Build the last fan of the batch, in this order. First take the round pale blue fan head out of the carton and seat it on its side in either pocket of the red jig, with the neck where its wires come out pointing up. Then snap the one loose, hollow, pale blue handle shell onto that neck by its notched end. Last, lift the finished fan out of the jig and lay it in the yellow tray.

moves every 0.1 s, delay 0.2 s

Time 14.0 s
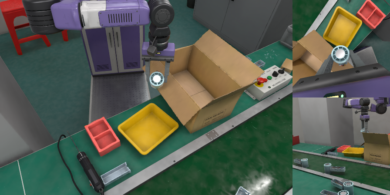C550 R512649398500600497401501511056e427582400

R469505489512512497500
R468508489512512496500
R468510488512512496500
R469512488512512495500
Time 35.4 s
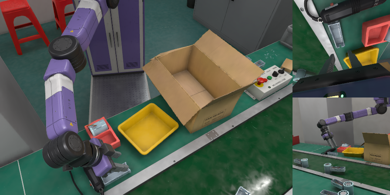C550 R482684331545585527448500586045e437616396

R500525501
R500522501
R500518500
R500512500
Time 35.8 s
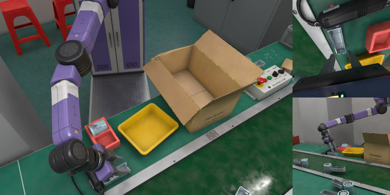C550 R483694331545585527448500586045e442621396

R500508501
hold
hold
R500498500499500501470
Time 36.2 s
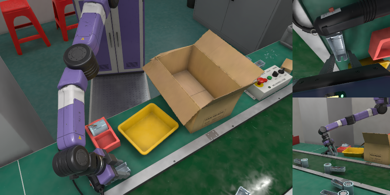C550 R483701331545585527448500586045e447624396

hold
R499498500500500500500
hold
hold
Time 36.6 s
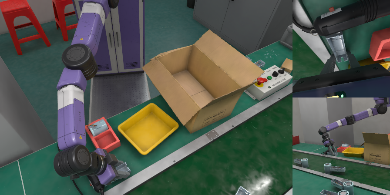C550 R483701331544586526448500586035e445624396

R500499501
hold
hold
hold
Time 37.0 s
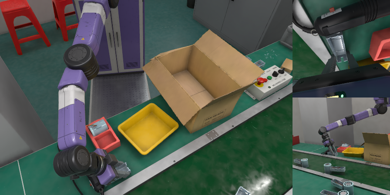C550 R483701331544586526449500586035e447624396

hold
R500493501
R500486501
R500476501
R499470502501501499500
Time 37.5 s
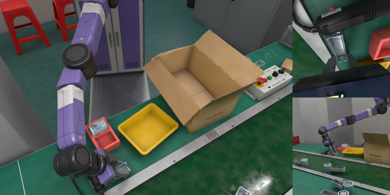C550 R483699331544586526448500586035e446624396

R494468510506504498500
R489470519511508497500
R482470528514509496500
R477472535515509496500
